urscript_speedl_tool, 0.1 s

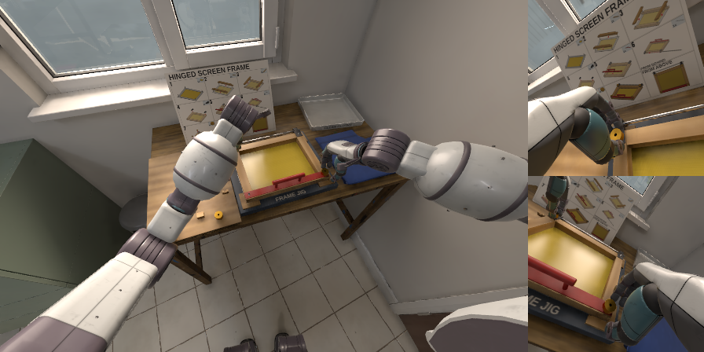R 241 562 437, -1 100 1, -21 -1 98, 42, tips 22 27 153, 34 89 154, 9 89 155. L -122 562 566, 1 100 0, 61 0 -79, 18, tips 21 -39 152, 34 -78 154, 9 -78 154. Base. Head -8 54. Camera 641, 0 80 59, 100 0 0

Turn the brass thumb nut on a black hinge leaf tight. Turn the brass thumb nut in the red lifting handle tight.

speedl(in_tool([0.000, 0.000, 0.000, 0.00, 0.00, 0.00]), a=5) # right
rq_move(166) # right
set_thumb([0.000, 0.000, 0.000]) # right
set_index([0.000, 0.000, 0.000]) # right
set_middle([0.000, 0.000, 0.000]) # right
speedl(in_tool([0.000, 0.000, 0.000, -0.04, -0.02, 0.49]), a=5) # left
rq_move(250) # left
set_thumb([0.000, 0.000, 0.000]) # left
set_index([0.000, 0.000, 0.000]) # left
set_middle([0.000, 0.000, 0.000]) # left
set_base([0.000, 0.000, 0.00])
set_head([0.00, 0.00])
